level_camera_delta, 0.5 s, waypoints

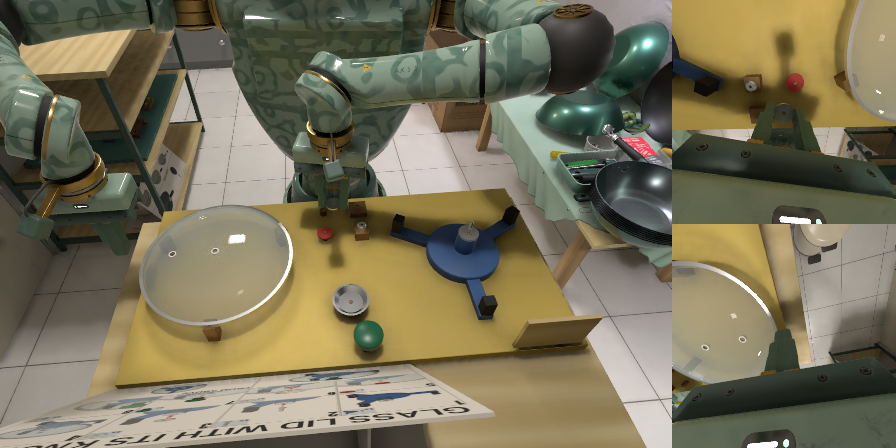R -331 467 390, 0 100 -1, -100 0 -7, 0. L -14 489 506, 0 100 -1, -99 1 17, 27. Base. Camera 573, -1 74 68, 100 2 0

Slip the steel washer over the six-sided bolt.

R500500500500500500501 L587447471501488500474 B500500500
